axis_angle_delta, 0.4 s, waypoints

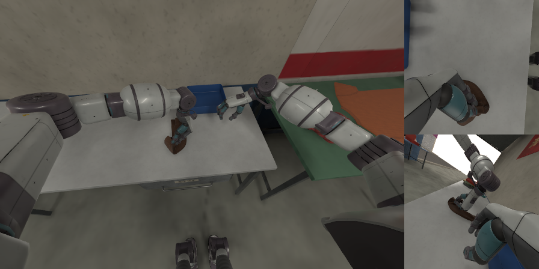R 667 -198 920, 2 25 -97, 10 96 25, 37, tips 22 29 153, 30 86 155, 6 87 154. L 573 98 854, -49 65 -58, -35 46 82, 0, tips 21 -44 154, 30 -62 155, 6 -60 152. Base. Head -6 54. Camera 157 -7 1485, 58 -6 -81, -10 -100 0

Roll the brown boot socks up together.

right position: 0.0 0.0 0.1; rotation: 0.79 -0.60 -0.11 0.1; gripper: 3.7; thumb: 0.0 0.0 0.0; index: 0.0 0.0 0.0
left position: 0.4 -0.5 -0.6; rotation: 0.84 0.54 0.00 3.2; gripper: 0.0; thumb: 0.5 -4.0 -1.8; index: -0.3 2.6 -1.3; middle: 0.1 0.7 -0.4
base: 0.0 0.0 0.0
head: 0.1 -0.1
